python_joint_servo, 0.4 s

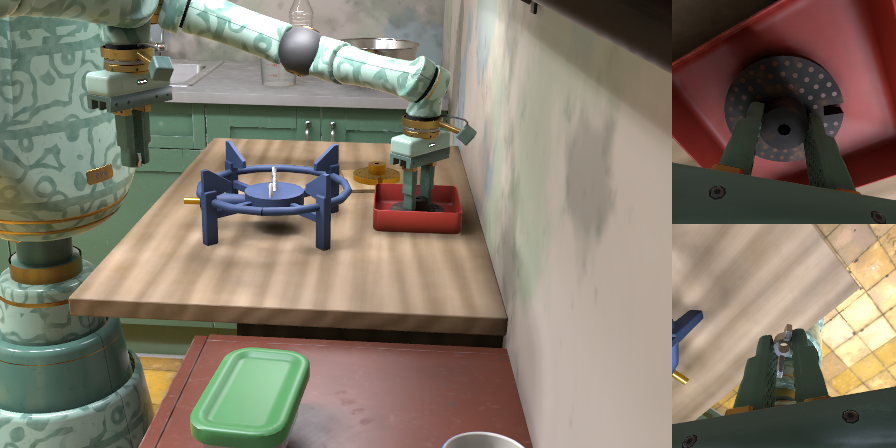R joints 110 39 -102 130 -113 97 -113, 344 -128 179, 0 0 -100, -11 -99 0, 14. L joints 71 32 -64 56 100 -106 37, 595 314 31, -1 0 -100, -28 -96 0, 33. Torso joints 352. Base. Camera 1098 -969 473, -43 84 -34, 88 47 2
right.servo_j([1.926, 0.673, -1.775, 2.269, -1.964, 1.686, -1.976])
right.gripper.move(0.014)
left.servo_j([1.240, 0.560, -1.124, 0.978, 1.743, -1.855, 0.652])
left.gripper.move(0.033)
torso.move(0.352)
base.move(0.000, 0.000, 0.000)

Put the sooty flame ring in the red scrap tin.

right.servo_j([1.928, 0.675, -1.775, 2.271, -1.963, 1.687, -1.976])
right.gripper.move(0.000)
left.servo_j([1.240, 0.559, -1.124, 0.980, 1.742, -1.856, 0.654])
left.gripper.move(0.056)
